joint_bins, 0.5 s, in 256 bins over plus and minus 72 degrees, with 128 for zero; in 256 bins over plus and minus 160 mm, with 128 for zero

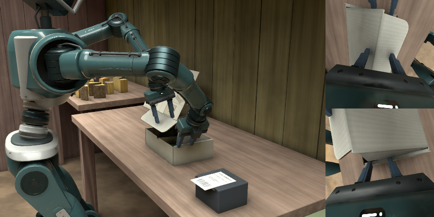R joints 94 44 -126 88 -46 42 103, 479 -166 90, -3 54 -84, 100 5 -1, 44. L joints 112 -3 -123 91 101 -57 1, 441 -56 167, 21 1 -98, -98 -5 -21, 57. Torso joints 425. Base. Camera -62 -1282 543, 36 90 -25, 93 -38 -1

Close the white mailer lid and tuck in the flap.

128 128 128 128 128 128 128 102 128 127 126 127 125 129 131 132 127 128 128 128
